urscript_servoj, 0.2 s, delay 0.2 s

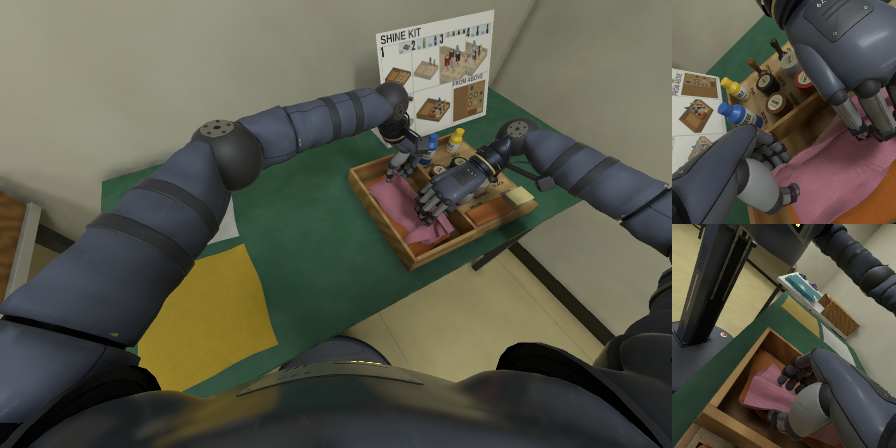R joints 59 63 -67 93 125 -84 -90, 429 -258 51, -8 18 -98, -40 90 20, 34, tips 15 22 124, 21 72 125, 4 71 125, -13 72 122, -27 74 109. L joints 84 -12 -93 48 89 -60 -6, 564 -189 54, -8 19 -98, -39 90 21, 30, tips 15 -24 124, 21 -69 125, 4 -69 126, -13 -70 121, -27 -72 110. Torso joints 629. Base. Head -3 57. Camera 120 -3 527, 54 -3 -84, -5 -100 0
servoj([1.0303, 1.0948, -1.1699, 1.6267, 2.1738, -1.4644, -1.5764]) # right
rq_move(164) # right
set_thumb([0.015, 0.022, 0.124]) # right
set_index([0.021, 0.072, 0.125]) # right
set_middle([0.004, 0.071, 0.125]) # right
set_ring([-0.013, 0.072, 0.122]) # right
set_little([-0.027, 0.074, 0.109]) # right
servoj([1.4682, -0.2173, -1.6234, 0.8455, 1.5558, -1.0465, -0.1029]) # left
rq_move(175) # left
set_thumb([0.015, -0.024, 0.124]) # left
set_index([0.021, -0.069, 0.125]) # left
set_middle([0.004, -0.069, 0.126]) # left
set_ring([-0.013, -0.070, 0.121]) # left
set_little([-0.027, -0.072, 0.110]) # left
set_torso([0.629])
set_base([0.000, 0.000, 0.0000])
set_head([-0.0511, 1.0017])

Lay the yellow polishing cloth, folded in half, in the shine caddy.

servoj([1.1036, 1.1128, -1.1579, 1.6725, 2.1135, -1.5099, -1.4890]) # right
rq_move(163) # right
set_middle([0.004, 0.072, 0.125]) # right
set_ring([-0.012, 0.071, 0.121]) # right
servoj([1.5288, -0.0745, -1.6260, 1.0842, 1.5546, -0.9593, 0.0039]) # left
set_thumb([0.015, -0.025, 0.124]) # left
set_middle([0.004, -0.070, 0.126]) # left
set_torso([0.628])
set_base([0.000, 0.000, -0.0001])
set_head([-0.0534, 0.9993])
